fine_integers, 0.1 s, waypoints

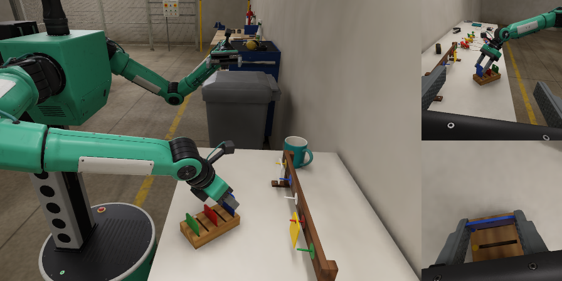R 663 -405 81, 46 39 -80, 64 -77 -1, 54. L 632 83 323, -1 -100 -7, -100 1 -6, 110. Camera 665 -963 550, -7 88 -47, 100 8 0
66309,-40460,8102,-26240,-9396,-8658,5430,63204,8323,32297,12242,-13127,12123,11000

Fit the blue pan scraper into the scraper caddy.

66342,-40436,7238,-26235,-9401,-8661,4737,63195,8338,32305,12229,-13127,12136,11000
